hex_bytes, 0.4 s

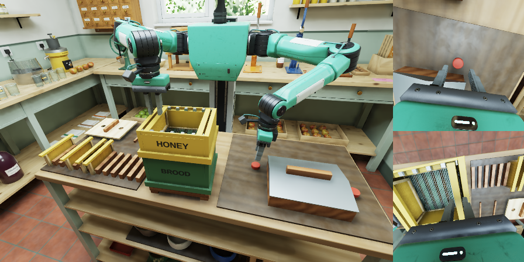R -150 283 599, 0 100 0, -98 0 20, 22. L 230 496 623, -10 99 3, 27 0 96, 52. Camera 587, -2 52 85, 100 4 0

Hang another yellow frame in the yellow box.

7D2AEE7CB7F57FA81ABA7800800800800800800877
